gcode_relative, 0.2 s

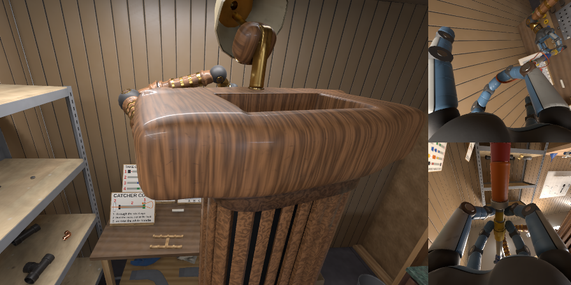R 588 -236 350, -3 100 1, -71 -2 70, 34, tips 0 -25 178, 24 1 178, 1 29 178, -30 -1 178. L 588 -227 867, 42 -61 -67, -88 -11 -46, 0, tips 0 7 163, 121 0 175, 0 -8 163, -121 0 174. Base. Camera -453 298 1127, 86 -33 -39, -33 -94 5

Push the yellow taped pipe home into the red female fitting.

T1 G91 G1 X0.0 Y0.0 Z0.0 A0.0 B0.0 C0.0 S19.4
